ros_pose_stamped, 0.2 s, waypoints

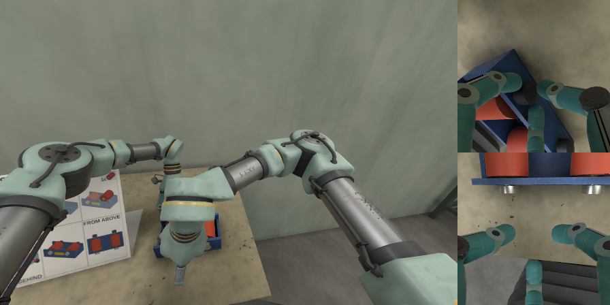R 337 82 103, 16 22 -96, -47 -84 -27, 42, tips 0 -29 147, 25 15 147, -25 15 147. L 522 140 48, -42 2 -91, 91 3 -42, 25, tips 0 12 146, 21 -10 146, -24 -11 147. Base. Camera 118 -10 514, 87 -11 -48, -12 -99 0
right_pose: {position: {x: 0.3372, y: 0.0816, z: 0.1028}, orientation: {x: -0.958, y: 0.252, z: -0.052, w: 0.128}}
right_gripper: {position: 0.0421}
right_thumb: {thumb_x: 0.0000, thumb_y: -0.0293, thumb_z: 0.1465}
right_index: {index_x: 0.0247, index_y: 0.0149, index_z: 0.1468}
right_middle: {middle_x: -0.0249, middle_y: 0.0149, middle_z: 0.1469}
left_pose: {position: {x: 0.5225, y: 0.1399, z: 0.0484}, orientation: {x: -0.683, y: -0.699, z: 0.142, w: 0.159}}
left_gripper: {position: 0.0254}
left_thumb: {thumb_x: 0.0000, thumb_y: 0.0125, thumb_z: 0.1457}
left_index: {index_x: 0.0209, index_y: -0.0103, index_z: 0.1464}
left_middle: {middle_x: -0.0241, middle_y: -0.0106, middle_z: 0.1467}
base: {forward: 0.0000, left: 0.0000, turn_left: 0.000}

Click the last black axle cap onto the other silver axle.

right_pose: {position: {x: 0.3275, y: 0.0545, z: 0.1323}, orientation: {x: -0.958, y: 0.252, z: -0.050, w: 0.125}}
right_gripper: {position: 0.0424}
right_thumb: {thumb_x: 0.0000, thumb_y: -0.0301, thumb_z: 0.1465}
right_index: {index_x: 0.0249, index_y: 0.0145, index_z: 0.1467}
right_middle: {middle_x: -0.0251, middle_y: 0.0145, middle_z: 0.1468}
left_pose: {position: {x: 0.5306, y: 0.1389, z: 0.0982}, orientation: {x: -0.683, y: -0.699, z: 0.142, w: 0.159}}
left_gripper: {position: 0.0461}
left_thumb: {thumb_x: 0.0000, thumb_y: 0.0280, thumb_z: 0.1462}
left_index: {index_x: 0.0262, index_y: -0.0150, index_z: 0.1464}
left_middle: {middle_x: -0.0290, middle_y: -0.0165, middle_z: 0.1467}
base: {forward: 0.0000, left: 0.0001, turn_left: 0.000}
